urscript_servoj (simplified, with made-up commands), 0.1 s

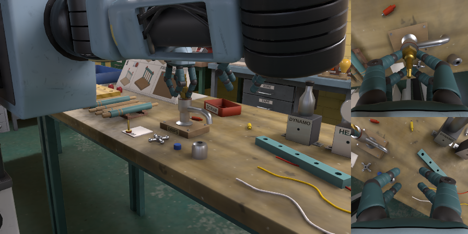R joints 93 88 -75 135 -85 80 -71, 404 -265 1048, 35 20 -91, 49 -87 0, 37, tips 18 -26 131, 19 27 131, -19 26 131, -19 -26 131. L joints 87 11 -82 91 88 -98 157, 428 -35 980, 0 0 -100, -22 -98 0, 21, tips 19 18 131, 19 -19 131, -19 -6 126, -19 6 126. Torso joints 683. Base. Camera -170 -652 1174, 65 69 -30, 73 -68 1
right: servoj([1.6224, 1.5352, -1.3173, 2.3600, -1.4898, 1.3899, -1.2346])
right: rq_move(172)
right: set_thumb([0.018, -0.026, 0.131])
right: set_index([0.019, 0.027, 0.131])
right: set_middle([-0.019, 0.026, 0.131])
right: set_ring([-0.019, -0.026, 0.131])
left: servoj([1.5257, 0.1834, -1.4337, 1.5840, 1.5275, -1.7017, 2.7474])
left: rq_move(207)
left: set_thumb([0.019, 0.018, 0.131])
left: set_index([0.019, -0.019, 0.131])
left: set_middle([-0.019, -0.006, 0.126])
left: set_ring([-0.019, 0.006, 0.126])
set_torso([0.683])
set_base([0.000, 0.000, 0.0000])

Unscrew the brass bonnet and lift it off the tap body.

right: servoj([1.6230, 1.5351, -1.3168, 2.3613, -1.4893, 1.3902, -1.2330])
right: set_thumb([0.018, -0.027, 0.131])
right: set_index([0.019, 0.026, 0.131])
right: set_ring([-0.019, -0.026, 0.130])
left: servoj([1.5233, 0.1793, -1.4299, 1.5812, 1.5260, -1.7041, 2.8503])
left: rq_move(240)
left: set_thumb([0.019, 0.003, 0.125])
left: set_index([0.019, 0.003, 0.122])
left: set_middle([-0.019, 0.002, 0.122])
left: set_ring([-0.019, -0.001, 0.122])
